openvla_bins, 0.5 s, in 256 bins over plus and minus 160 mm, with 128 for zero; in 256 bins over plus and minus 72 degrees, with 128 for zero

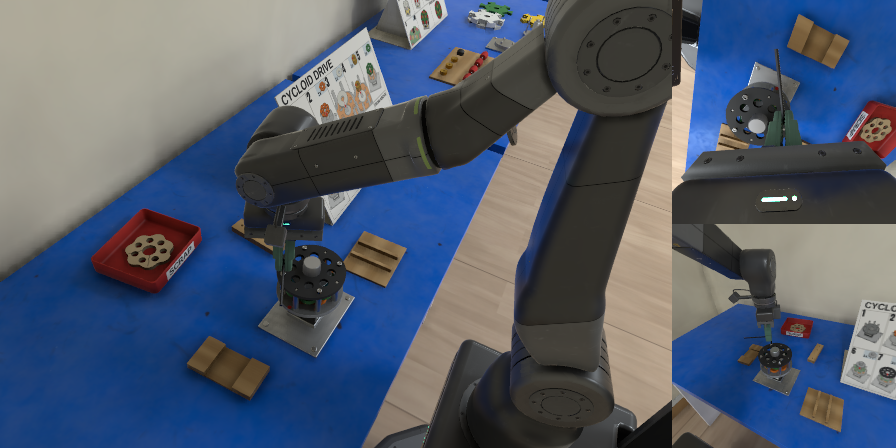R -82 59 758, -9 72 69, -100 -5 -8, 3. Base. Camera 736, 9 -72 -69

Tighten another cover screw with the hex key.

127 130 130 128 128 128 0 128 128 128
